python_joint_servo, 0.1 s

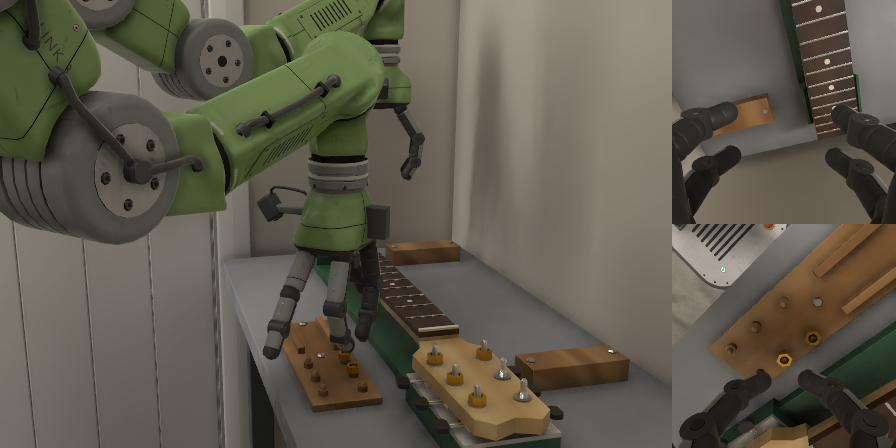R joints -44 -18 41 80 133 130 125, 336 45 915, 0 -1 -100, 63 78 -1, 126, tips 18 -104 128, 18 103 128, -18 18 147, -18 -18 146. L joints 28 3 45 65 119 149 76, 482 413 1014, 0 0 -100, -97 26 0, 66, tips 19 41 146, 18 -41 146, -18 -41 146, -18 41 146. Torso joints 847. Base. Camera 159 -706 1222, 22 94 -24, 97 -23 0
right.servo_j([-0.762, -0.317, 0.714, 1.403, 2.316, 2.269, 2.189])
right.gripper.move(0.126)
right.move_thumb(0.018, -0.104, 0.128)
right.move_index(0.018, 0.103, 0.128)
right.move_middle(-0.018, 0.018, 0.147)
right.move_ring(-0.018, -0.018, 0.146)
left.servo_j([0.490, 0.058, 0.781, 1.136, 2.081, 2.595, 1.331])
left.gripper.move(0.066)
left.move_thumb(0.019, 0.041, 0.146)
left.move_index(0.018, -0.041, 0.146)
left.move_middle(-0.018, -0.041, 0.146)
left.move_ring(-0.018, 0.041, 0.146)
torso.move(0.847)
base.move(0.000, 0.000, 0.000)

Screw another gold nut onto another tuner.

right.servo_j([-0.760, -0.313, 0.695, 1.406, 2.337, 2.243, 2.205])
right.move_thumb(0.018, -0.103, 0.128)
right.move_index(0.018, 0.104, 0.129)
left.servo_j([0.491, 0.054, 0.783, 1.138, 2.080, 2.596, 1.329])
left.move_index(0.018, -0.042, 0.146)
left.move_middle(-0.018, -0.042, 0.146)
left.move_ring(-0.018, 0.042, 0.146)
